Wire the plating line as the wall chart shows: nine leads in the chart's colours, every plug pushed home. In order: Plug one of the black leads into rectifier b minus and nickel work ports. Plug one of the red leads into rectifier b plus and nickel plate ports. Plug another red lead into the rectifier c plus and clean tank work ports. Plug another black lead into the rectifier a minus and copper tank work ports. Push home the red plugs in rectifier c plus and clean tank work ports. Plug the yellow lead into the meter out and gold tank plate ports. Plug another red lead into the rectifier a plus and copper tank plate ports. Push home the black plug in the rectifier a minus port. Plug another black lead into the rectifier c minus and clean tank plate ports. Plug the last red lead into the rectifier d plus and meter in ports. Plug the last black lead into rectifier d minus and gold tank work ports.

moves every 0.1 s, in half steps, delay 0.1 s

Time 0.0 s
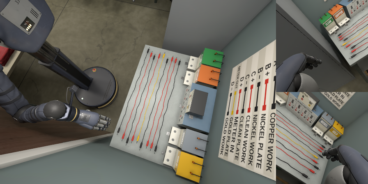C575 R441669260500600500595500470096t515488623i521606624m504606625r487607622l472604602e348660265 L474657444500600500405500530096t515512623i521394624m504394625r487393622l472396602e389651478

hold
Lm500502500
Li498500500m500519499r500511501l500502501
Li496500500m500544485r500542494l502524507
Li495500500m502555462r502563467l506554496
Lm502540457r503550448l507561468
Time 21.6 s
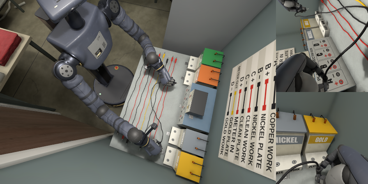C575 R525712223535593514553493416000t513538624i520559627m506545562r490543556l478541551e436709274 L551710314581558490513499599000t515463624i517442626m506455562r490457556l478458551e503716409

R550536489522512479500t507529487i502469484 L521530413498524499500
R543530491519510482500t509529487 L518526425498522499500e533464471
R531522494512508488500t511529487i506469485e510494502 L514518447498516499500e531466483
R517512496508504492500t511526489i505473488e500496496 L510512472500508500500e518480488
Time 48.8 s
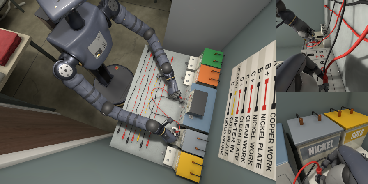C575 R551723239553581525545499410000t515537625i516560625m507545563r490543556l478541551e441707276 L563728299572555458537521590001t516465624i516442626m507454562r490457556l478458551e513708416

R500508500 L507500499
R500510500 L510500498
R500510500 L508500497
R498508499 L506500496
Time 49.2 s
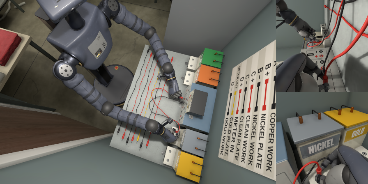C575 R551725240553581526545499410000t515537625i516560625m507545563r490543556l478541551e441707277 L564728298572555457538521590001t516465624i516442626m507454562r490457556l478458551e515706416

hold
hold
hold
hold
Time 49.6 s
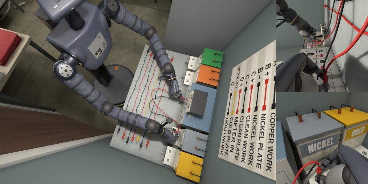C575 R551725239553581526545499410000t515537625i516560625m507545563r490543556l478541551e441707277 L565728298572555457538521590001t516465624i516442626m507454562r490457556l478458551e515705415

hold
R500506500 L504500500
R502510501 L508500497
R502518501t502515495i503485495 L513500495
R500524500500500500500t502518493i503483493 L518500495t500485495i503516494
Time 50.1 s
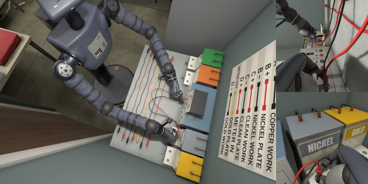C575 R551726240554581525545499410000t515537625i516560625m507545563r490543556l478541551e441708277 L566727298571555457538521590001t516465624i516442626m507454562r490457556l478458551e516704415

R500528500t502521492i504480492 L520500494t500483494i503519492
R502526501t502523490i504477490 L519500495t501480492i504522490
R502524501t502526489i504475489 L518500495t501477490i505524489
Rt502526488i504474488 Lt500481493i503519492
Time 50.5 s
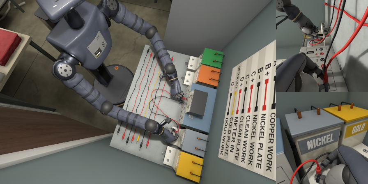C575 R551729240555580525544498410000t517538624i516559625m507545563r490543556l478541551e440708278 L568727297571555457539521590001t517464624i517443626m507454562r490457556l478458551e517702414

R502514501t501519492i504481492m500500502r500499502l500499501 L512504497t499494498i500506498
R502506501t499505498i501493498m500498507r500497504l500499503 L507502499t499501500i500499500
R503502499t498495500i499502500m500499507r500498508l501497506 L504502500t499503500i500498500
R502494501t498494500i498503500m499499508r500499505l501498507 L497504501t499504500i499497500
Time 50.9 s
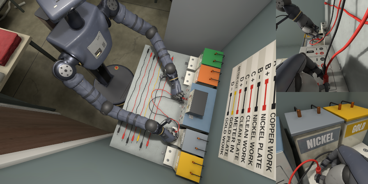C575 R551729239554580525544498410001t516536624i516560625m507544569r490541560l478540554e440708278 L568727297572555457538521590004t517466624i516441626m507454562r490457556l478458551e517703414

R502480501501500503500t498494500 L478504506502494501500i500498500
R503464499t499497500r500500502 L463502510501490503500t500501500
R502460501499500502500t500499500m500500502 L465500511499490502500t500499500i500498500m500500501r500500501l500500501
R502470501r500500502l500501501 L474500508500492500500t499499501m500501505r500502504l500501504
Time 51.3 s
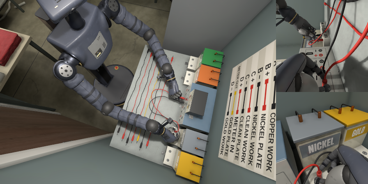C575 R551723239552581525544499410007t515531624i515562625m506543573r490541564l479539559e442707277 L562728299573556461533521592007t517469624i516439626m507454562r490457556l478458551e511710414

R502484501r500500502 L487500505m500502508r500501504l500501503
Lt499500500m500503506r500502506l501502505
Lm499501505l500500503
Lm499500505r500500504l500500503
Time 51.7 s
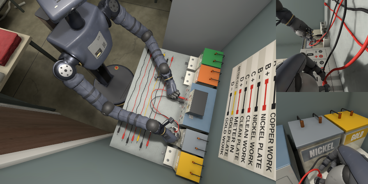C575 R552721240552581525544499410007t515531624i515563625m506543574r490541566l479539560e442706276 L561728300574556462532521593006t516468624i515437626m507457570r490460562l478460556e509712415

Rt500504500i500496500 Lt499496500i500506500r500500504l501501503
R501502498499500502500t500505500 L501500498l501501503
R501504498i500495500 L503502497i501507499
R500504500t500504500i501495500 L503500497t500496500i501507499
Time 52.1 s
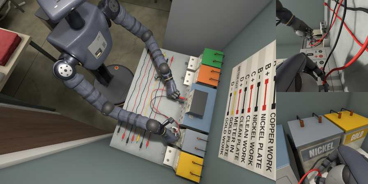C575 R552722239552582525544499410002t515535624i516559625m506543574r490541566l479539560e442706276 L561728300574556462532521593000t515465624i516442626m506457574r490460566l479461559e509712414

Rt500504500i501495500 L503500497t500496500i501506499
R500502500502500501500t500504500i501495500 Lt500499500i500501500
Rt500505500i500499500 Lt501490497i502509497m500500499r500500499l500500499
Rt501506498i501493498r500500499 Lt502482493i503518493m500500497r500500497l500500497
